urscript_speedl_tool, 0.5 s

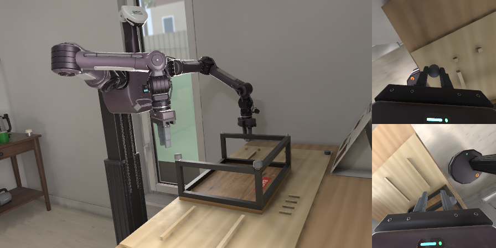R -101 290 1075, 0 100 0, -47 0 88, 34. L 312 490 1757, 1 100 0, 49 0 -87, 29. Base. Camera 564, -2 21 98, 100 9 0

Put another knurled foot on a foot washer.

speedl(in_tool([0.001, 0.000, 0.000, 0.00, 0.00, 0.00]), a=5) # right
rq_move(177) # right
speedl(in_tool([-0.170, 0.081, -0.138, 0.00, 0.00, 0.00]), a=5) # left
rq_move(255) # left
set_base([0.000, 0.000, 0.000])
